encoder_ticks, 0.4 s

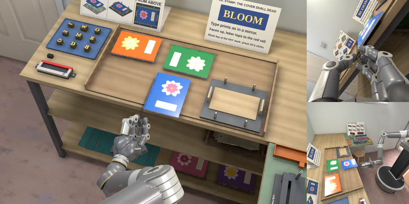R joints 38 96 35 99 -5 -97 144, 745 -6 20, 100 0 0, 0 -47 -88, 8, tips 0 -14 175, 30 6 176, 0 17 178, -30 5 176. Torso joints 824. Base. Camera -32 -344 1303, 56 19 -81, 32 -95 -1
2486,3140,2448,3179,1994,943,3691,8,0,-14,175,30,6,176,0,17,178,-30,5,176,824,0,0,2048

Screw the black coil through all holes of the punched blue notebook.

2525,3165,2480,3182,1939,982,3816,0,0,-7,172,30,6,176,0,8,175,-30,4,176,824,0,0,2048
